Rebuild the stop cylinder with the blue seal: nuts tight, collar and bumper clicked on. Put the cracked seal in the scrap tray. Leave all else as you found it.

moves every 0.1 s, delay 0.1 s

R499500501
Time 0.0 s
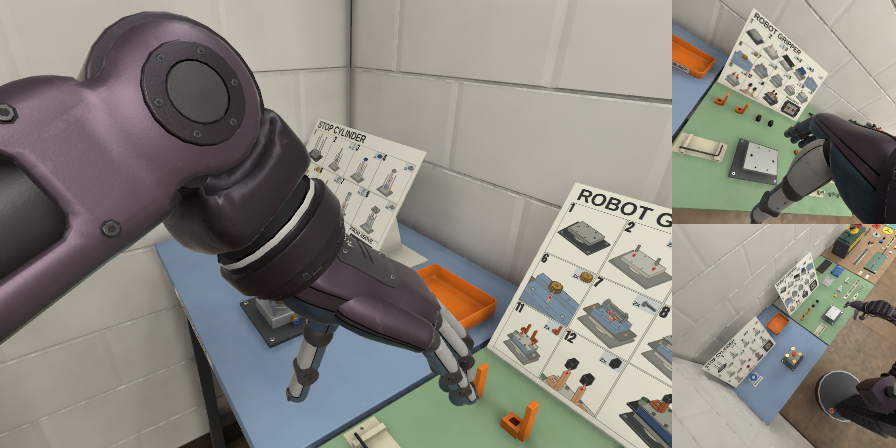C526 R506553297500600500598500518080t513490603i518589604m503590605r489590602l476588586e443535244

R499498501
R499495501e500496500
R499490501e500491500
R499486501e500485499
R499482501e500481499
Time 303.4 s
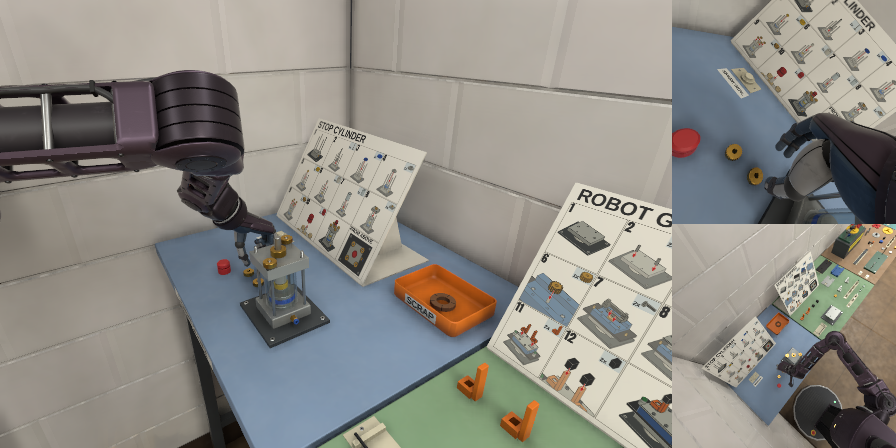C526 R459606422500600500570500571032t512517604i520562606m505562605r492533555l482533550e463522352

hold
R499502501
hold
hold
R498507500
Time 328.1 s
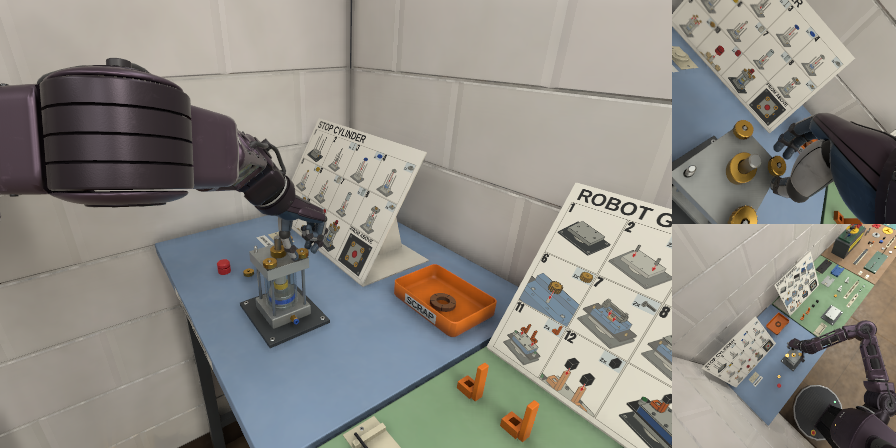C526 R485585396500600500575500566030t508518604i522560605m505561605r492534551l482533546e463518317

Rl501499502
R499496500m500499500l500500501
R498485501r499500502l500500501
R494475505l500500501
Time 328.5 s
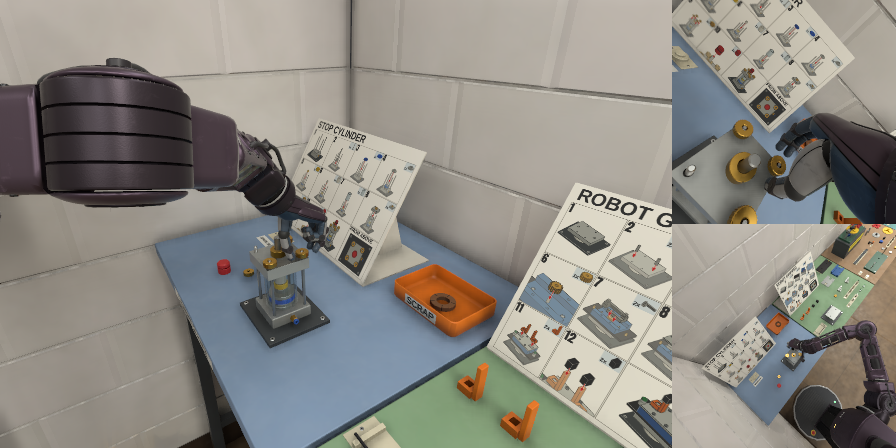C526 R485584396500600500575500566033t512516605i520562605m505562605r492534553l482532549e463518317

R483472518499499499500l500500501
R471477531498499499500r500500501e503481529
R462487541497498498500
R458496545497497498500
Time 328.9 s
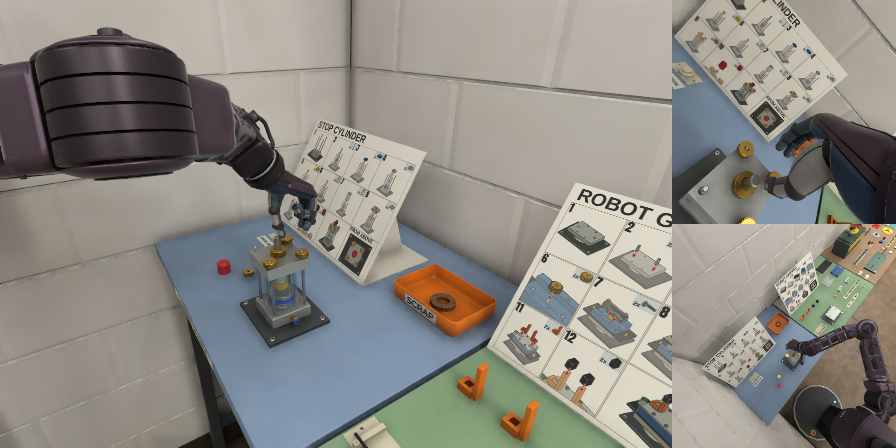C526 R479575402501600499574500567032t512517605i520562605m505562605r491533555l482532550e463512321

R456502547498497498500
R458507545498498498500e498499558
R460517542498498498500
R465529537498498498500
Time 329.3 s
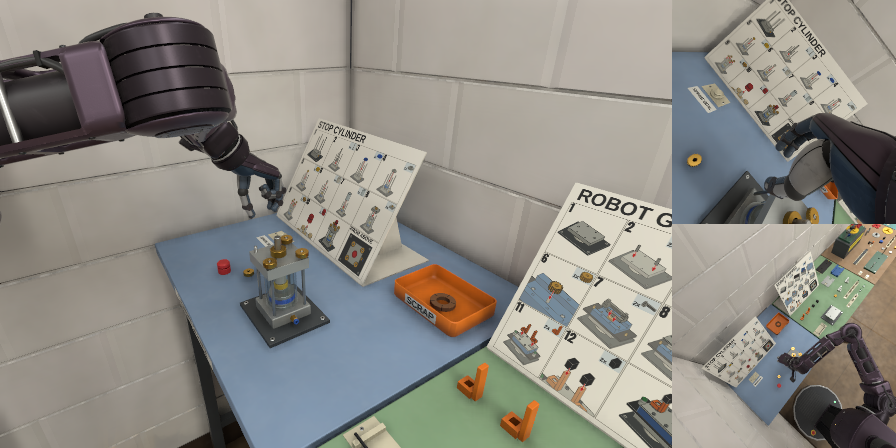C526 R463575419504600496572500569032t512517605i520562605m505562605r492533555l482532550e463510343

R474542528499498499500
R483552517e495535530
R491558508e496538520
R496556502
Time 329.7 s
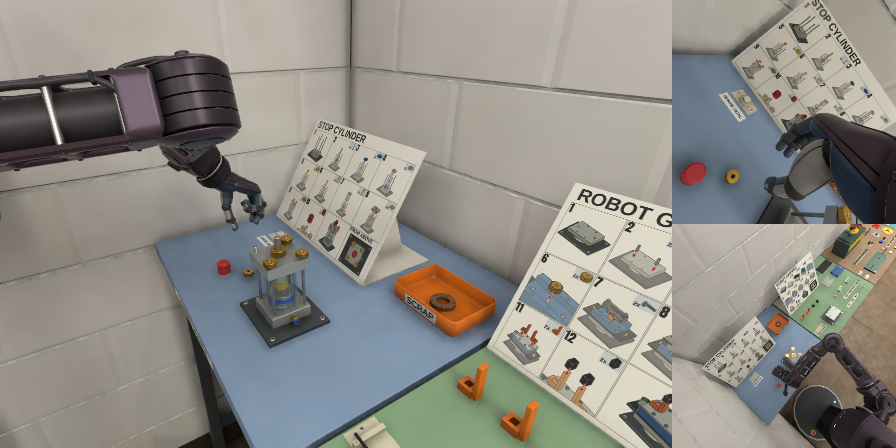C526 R452590431506600493571501571032t512517605i520562605m505562605r492533555l482532550e461520360

R498546500
R499532499
R499516500
R499506500
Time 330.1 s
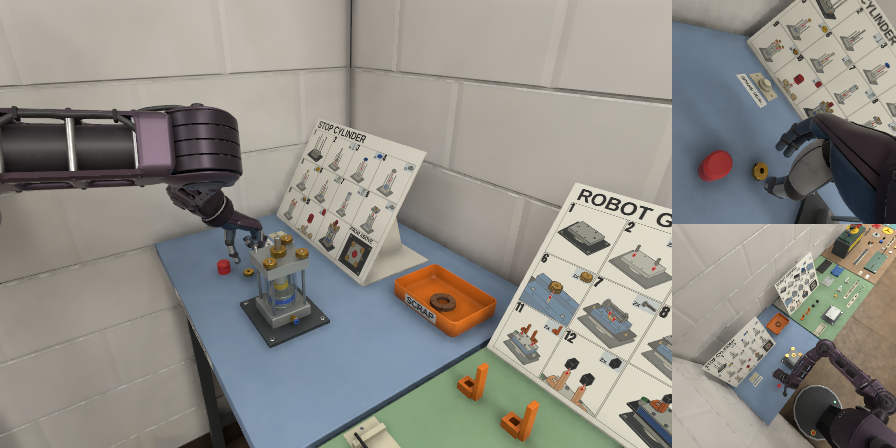C526 R451609431506600494571501571032t512517605i520562605m505562605r492533555l482532550e459533364

hold
hold
R499506500500499499500
R499512499
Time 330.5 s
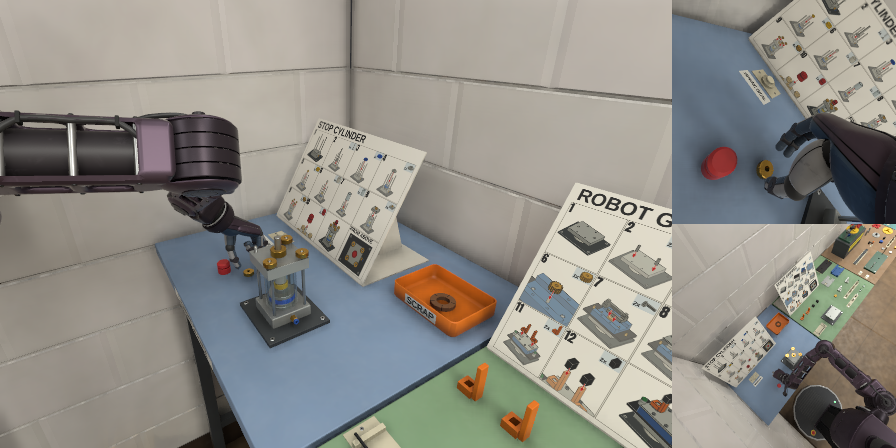C526 R451611431506600494571500571032t512517605i520562605m505562605r492533555l482532550e459534364

R499516499
R499515500e497508503
R499509500
hold
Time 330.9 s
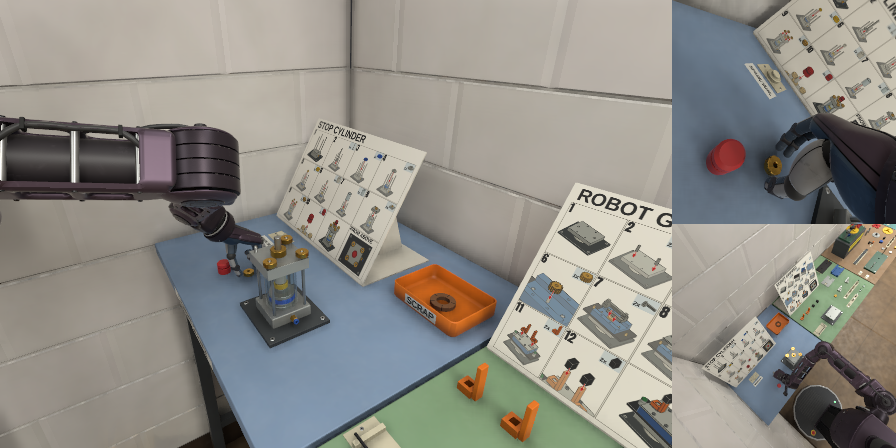C526 R451616431506600494570500572032t512517605i520562605m505562605r492533555l482532550e458538364

hold
R498500500
hold
Rt501505500i500495500m500495500
hold
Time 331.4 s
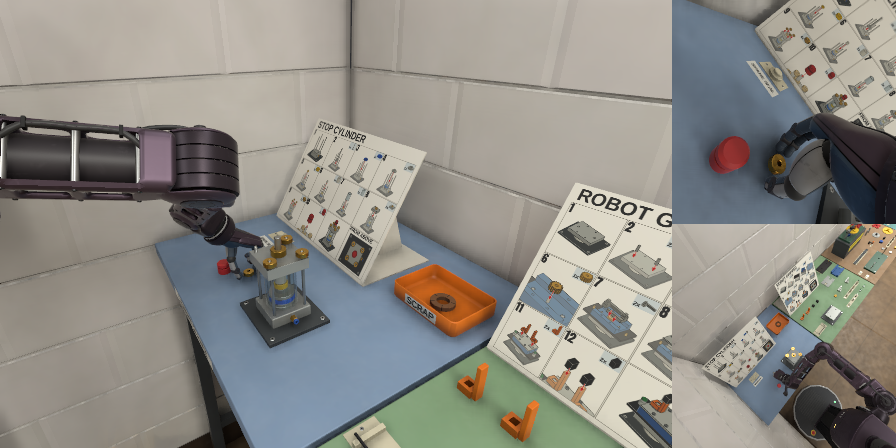C526 R451617431507600494570500571032t512517605i520561605m505562605r492533555l482532550e458538364

Rt500505500i500495500m500495500
Rt500505500i500495500m500495500
Rt500504500i500495500m500495500
Rt500504500i500495500m500495500
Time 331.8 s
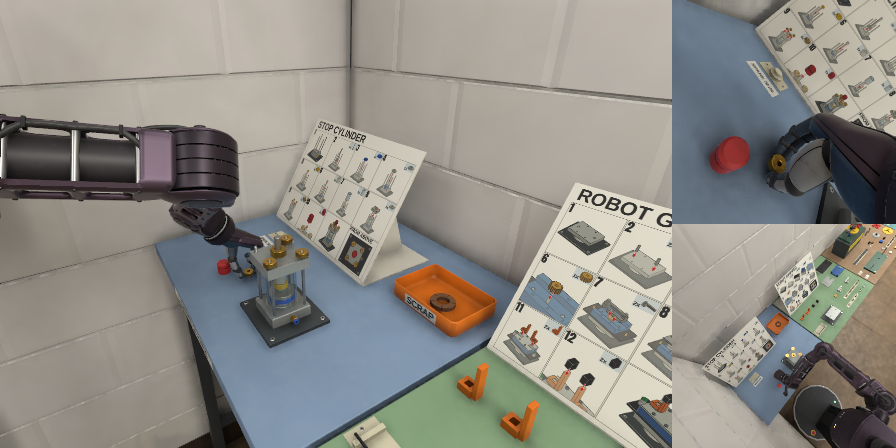C526 R451617431507600494570500572019t513523605i520555605m505555605r492533555l482532550e458538364

Rt500500499m500495500
Rt500502499i499498499m500499499
Rt501507498i499497499m500498499
Rt501513497i499496499m500497498r500500498l501501498
